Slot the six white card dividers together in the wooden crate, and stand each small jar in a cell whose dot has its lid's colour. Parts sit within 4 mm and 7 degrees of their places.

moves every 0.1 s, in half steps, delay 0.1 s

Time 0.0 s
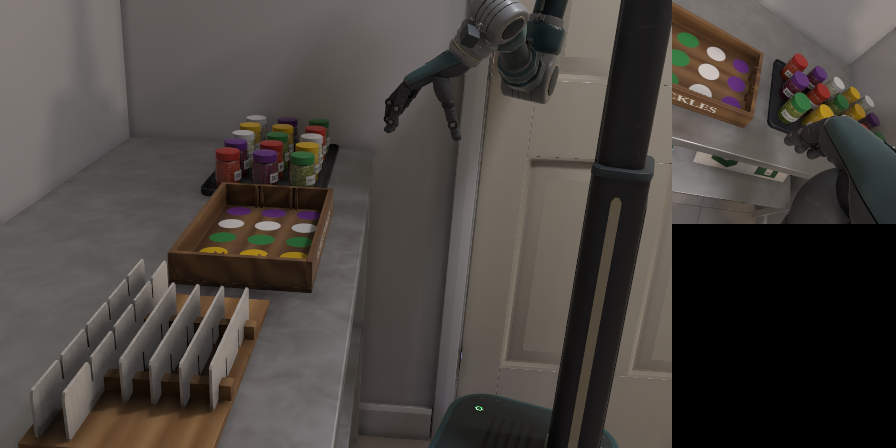C520 R542568553500600499408501540096t515488623i521606624m504606625r487607622l472604602e600553611

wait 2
Ri501500500r500489501l500498501
Ri502500500m501500500r500458494l502476507
Rm502500500r502437467l506446496
Rm502500500r503452448l507440467
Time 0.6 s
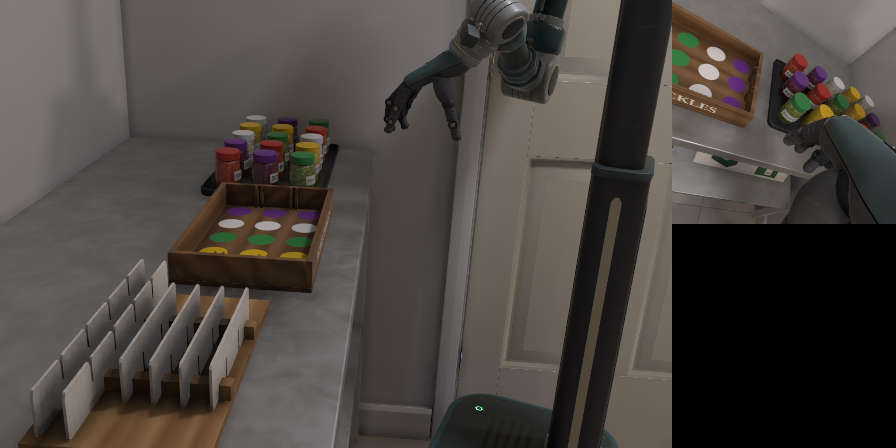C520 R542568553500600499408501540096t515488623i523605624m505606625r488560612l475574609e600553611

Ri501500500l505464455
Rl501491467
Rl500501485
Rr500500498l500501496
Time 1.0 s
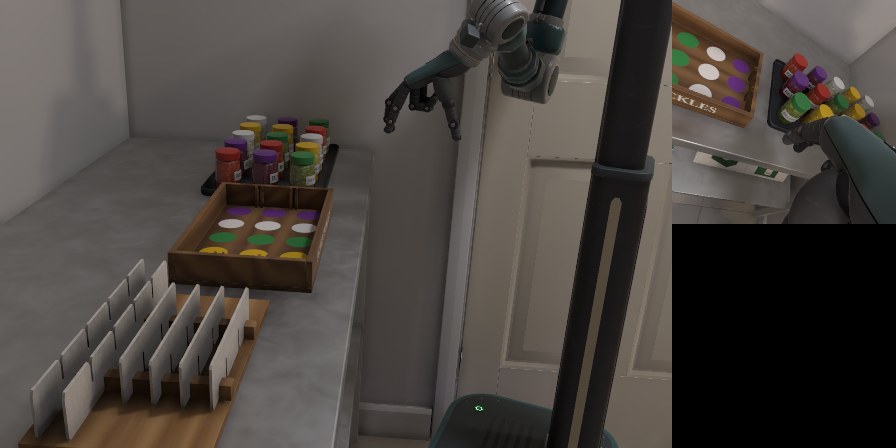C520 R542568553500600499408501540096t515488623i524605624m506606625r490540571l479538564e600553611

Rr500500496l500501497 B500502500
Rr500500498 B499506502
Rr500500498 B499511504
B498517505
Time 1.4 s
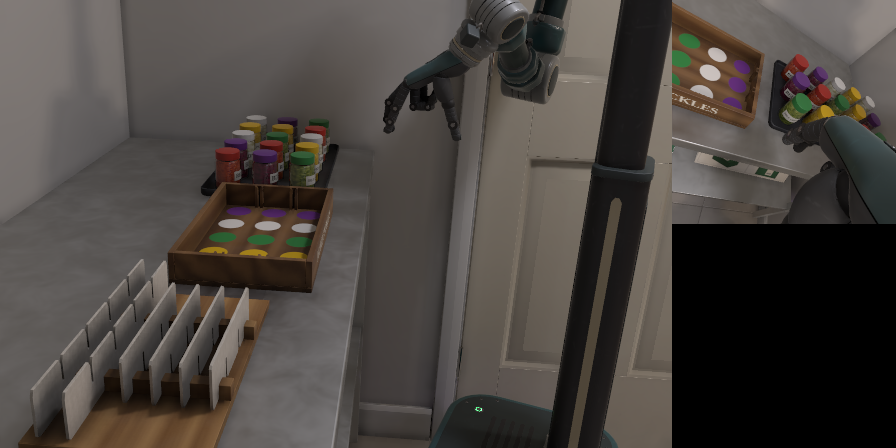C520 R542568551500600499408501540096t515488623i524605624m506606625r490540568l478539560e600553610

B497524507
R499500496 B496530509
B496534510
B495538511
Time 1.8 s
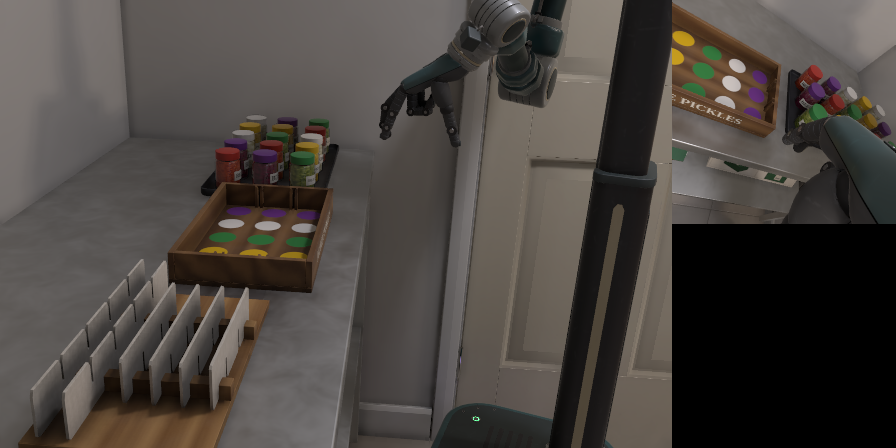C520 R539568539500600499407501538096t515488623i524605624m506606625r490540567l478539559e596553600

B494543513
B494547514
B494551515
B493554516
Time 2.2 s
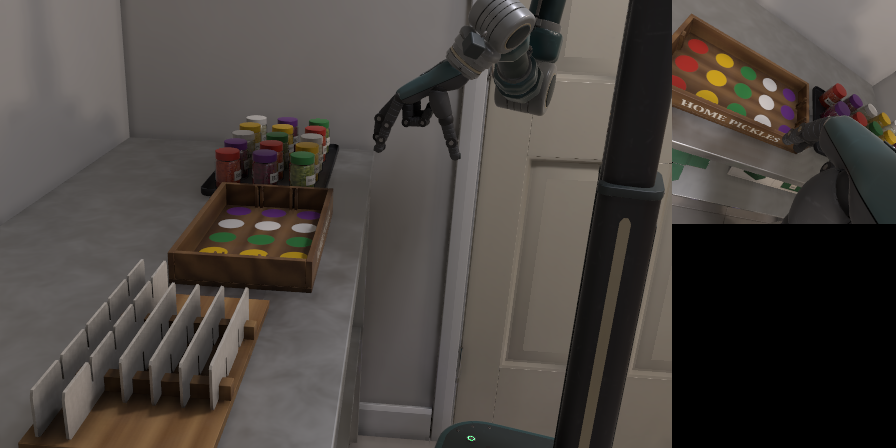C520 R535568515501600499406501534096t515488623i524605624m506606625r490540567l478539559e589553577

B492557517
B492559518
B492561518
B492563519
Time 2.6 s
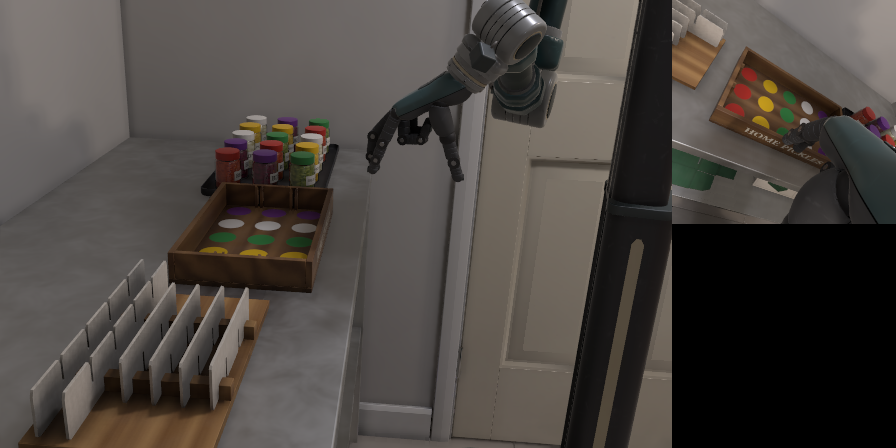C520 R532568486501600499404501529096t515488623i524605624m506606625r490540567l478539559e582553551

B492564519
B492563519
B492563519
B492562518
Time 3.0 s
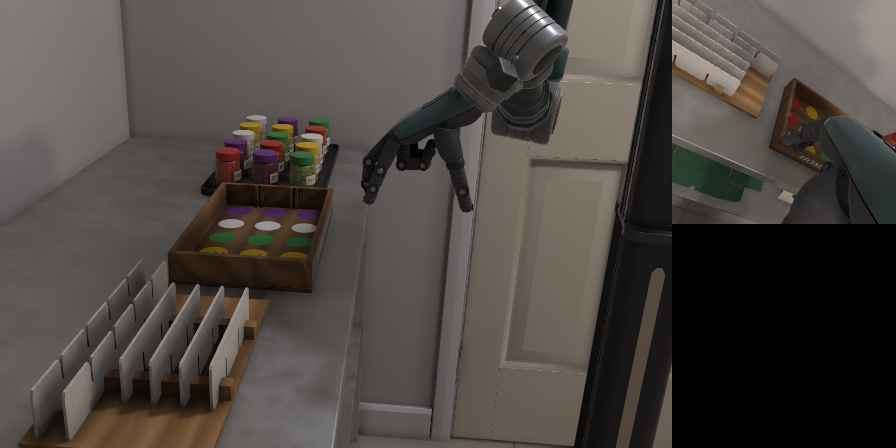C520 R530568454501600500403501523096t515488623i524605624m506606625r490540567l478539559e576553522

B492561518
B492559518
B493556517
B493553516
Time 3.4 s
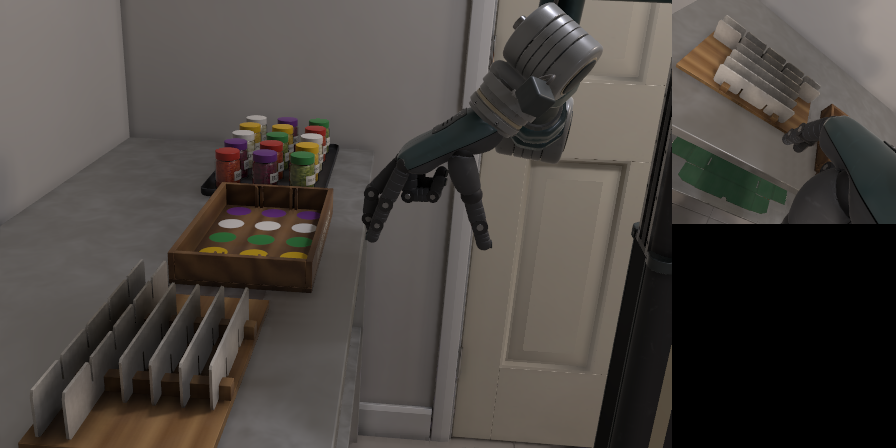C520 R529568428501600500402501518096t515488623i524605624m506606625r490540567l478539559e573553502

B493550515
B494546514
B495542512
B496538511
